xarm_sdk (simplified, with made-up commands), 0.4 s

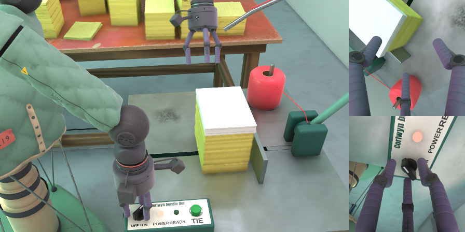R 574 52 55, 0 0 -100, 100 0 0, 38. L 453 453 211, 37 -38 -85, -91 -32 -26, 83. Camera 954 -261 705, -51 59 -62, 76 65 -1
right.set_servo_cartesian([574.3, 51.6, 55.4, -180.0, 0.0, 89.8])
right.set_gripper_position(317)
left.set_servo_cartesian([453.1, 453.5, 210.6, -162.8, -27.5, -79.0])
left.set_gripper_position(692)

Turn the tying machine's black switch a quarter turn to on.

right.set_servo_cartesian([573.1, 49.7, 94.0, -180.1, 0.4, 89.4])
right.set_gripper_position(526)
left.set_servo_cartesian([453.1, 453.3, 210.6, -162.9, -27.5, -79.0])
